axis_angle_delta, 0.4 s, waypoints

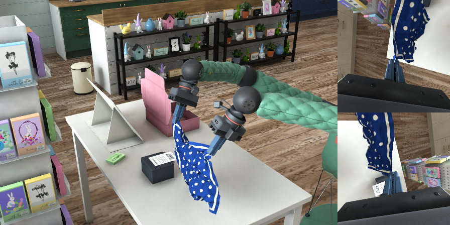R 1056 -70 321, 46 22 -86, 88 5 48, 2. L 1043 186 321, 47 -19 -86, -88 -3 -48, 2. Base. Camera 1583 1093 954, -36 -83 -42, -91 40 -2

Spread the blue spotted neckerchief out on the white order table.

right position: 1.4 0.5 0.2; rotation: -0.04 0.04 1.00 2.0; gripper: 0.0
left position: 0.3 0.7 0.2; rotation: 0.09 -0.18 0.98 3.2; gripper: 0.0
base: 0.0 0.0 0.0
